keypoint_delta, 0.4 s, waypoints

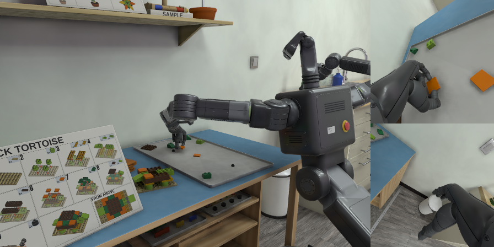R 677 251 1692, 0 100 0, -58 0 81, 96, tips 15 -12 123, 21 106 124, 4 106 125, -13 107 122, -28 104 102. L -23 497 1537, 0 100 0, -37 0 -93, 15, tips 17 -25 107, 17 -67 108, 7 -44 66, -10 -40 59, -21 -39 53. Base. Camera 1254, 0 23 97, 100 0 0

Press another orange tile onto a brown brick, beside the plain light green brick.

R501500500499501501499500501 L492438464504500513496501484t501486494i503514494m500500497r500499499l500499498 B500500500
